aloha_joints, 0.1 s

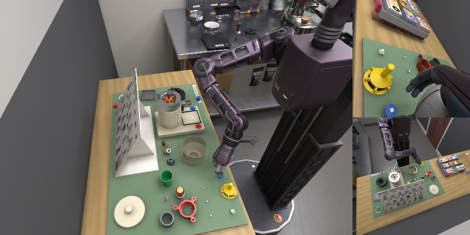R joints 72 10 -115 115 23 -64 82, 348 125 883, 0 0 -100, 70 71 0, 38, tips 12 14 105, 20 65 105, 5 65 105, -8 34 55, -18 32 50. Torso joints 741. Base. Camera 595 539 1665, -10 -68 -73, -99 17 -2
[1.261, 0.173, -2.000, 2.003, 0.400, -1.115, 1.429, 0.47, 0.012, 0.014, 0.105, 0.020, 0.065, 0.105, 0.005, 0.065, 0.105, -0.008, 0.034, 0.055, -0.018, 0.032, 0.050, 0.741, 0.000, 0.000, 0.000]

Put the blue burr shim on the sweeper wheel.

[1.208, 0.172, -2.019, 1.941, 0.349, -1.077, 1.422, 0.47, 0.012, 0.014, 0.104, 0.020, 0.065, 0.105, 0.005, 0.064, 0.105, -0.008, 0.034, 0.055, -0.017, 0.032, 0.050, 0.741, 0.000, 0.000, 0.000]
